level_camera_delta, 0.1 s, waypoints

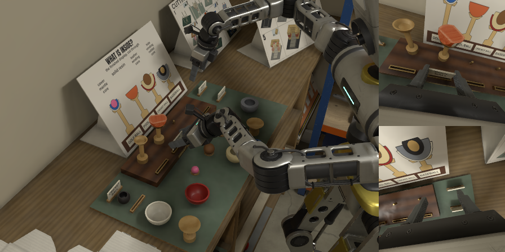R 30 863 1306, -22 97 11, 46 0 89, 72. L -35 914 1008, -68 64 35, 46 0 89, 59. Base. Camera 992, 0 65 76, 100 0 0

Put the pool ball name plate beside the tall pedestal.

R510516522502500502500 L500501500500501500494 B500500500
